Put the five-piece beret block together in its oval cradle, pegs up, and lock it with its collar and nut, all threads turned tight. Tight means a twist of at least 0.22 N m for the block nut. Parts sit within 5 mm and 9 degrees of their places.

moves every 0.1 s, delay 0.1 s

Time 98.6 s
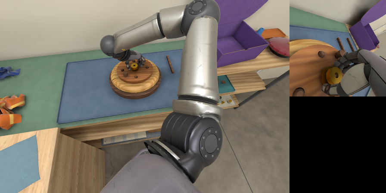C561 R482622359500600500574500568044t512511604i517568606m503568606r490568603e531546326 E455561

R499499496500428500500e575544482
R499499497501430500500
R499499497501433500500t500505500i500495500m500494500r500495500
R499500498502441500500e545574473
R499500498502451500500t500505500i500495500m500494500r500495500
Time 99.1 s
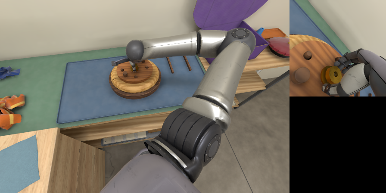C561 R482621358500600499480501598042t512512604i517566606m503566606r490567603e560564319 E455561

R500500500502469500500t500504500i500494500m500494500r500494500
Rt500504500i500494500m500494500r500494500
Rt500504500i500494500m500494500r500494500
Rt500499500m500499499r500494500
Rt500506499i500496499m500497499r500494499
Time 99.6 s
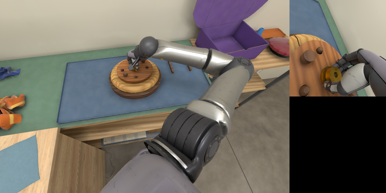C561 R482621358499600501439499580028t513517605i517558606m503558606r490557603e567579313 E455561

Rt501513497i500494498m500496498
Rt501517496i500491497m500495498r500498500
R499499499500503500500t501511498i500494499m500496499
R499499499500515500500i500494498
R499500499499531500500
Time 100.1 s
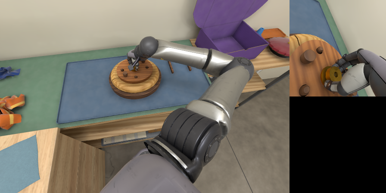C561 R482621358499600501440499580027t513518604i518557605m503558605r490552602e567579313 E455561

R499500500499547500500
R499500500500558500500
R499499501500566500500
R499499501501571500500t502511498i499492499e431444524
R499499501501573500500t502513497i499491498m501495498
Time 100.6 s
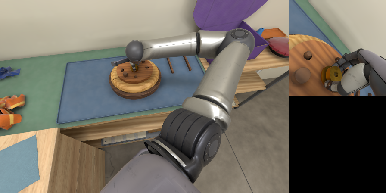C561 R482622358500600499500501600027t512518604i518558605m503558606r490552602e554558321 E455561

R499499500501573500500t502515497
R499499500501573500500
R500499500501573500500
R500499500500573501500
R500500500500573501500
